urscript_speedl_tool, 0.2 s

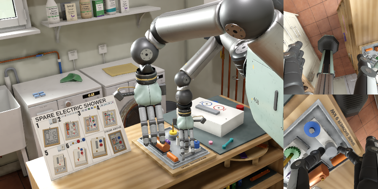R 156 819 1329, 0 99 -15, -3 -15 -99, 29, tips 0 -24 144, 23 87 141, 0 24 146, -23 87 141. L -6 465 862, 0 100 0, -15 0 99, 126, tips 0 76 145, 23 -74 147, 0 -74 147, -23 -74 147. Base. Camera 903, -2 38 92, 100 6 0

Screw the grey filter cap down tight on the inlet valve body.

speedl(in_tool([0.000, 0.000, 0.000, 0.00, 0.00, 0.00]), a=5) # right
rq_move(187) # right
set_thumb([0.000, 0.000, 0.000]) # right
set_index([0.000, 0.000, 0.000]) # right
set_middle([0.000, 0.000, 0.000]) # right
set_ring([0.000, 0.000, 0.000]) # right
speedl(in_tool([0.000, 0.000, 0.000, 0.00, 0.00, 0.00]), a=5) # left
rq_move(0) # left
set_thumb([0.000, 0.000, 0.000]) # left
set_index([0.000, 0.000, 0.000]) # left
set_middle([0.000, 0.000, 0.000]) # left
set_ring([0.000, 0.000, 0.000]) # left
set_base([0.000, 0.000, 0.00])
